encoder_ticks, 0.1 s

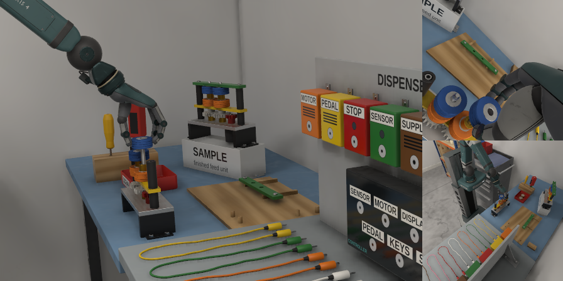R joints 4 0 133 10 0, 497 -14 1023, 0 0 -100, 100 -7 0, 42, tips 15 19 125, 22 75 126, 4 76 125. Torso joints 625. Base. Camera 59 -1483 1320, 38 90 -20, 92 -40 -6
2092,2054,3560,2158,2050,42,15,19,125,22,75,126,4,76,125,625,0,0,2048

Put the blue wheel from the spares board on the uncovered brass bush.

2092,2068,3568,2136,2050,27,16,34,122,20,63,123,5,70,124,625,0,0,2048
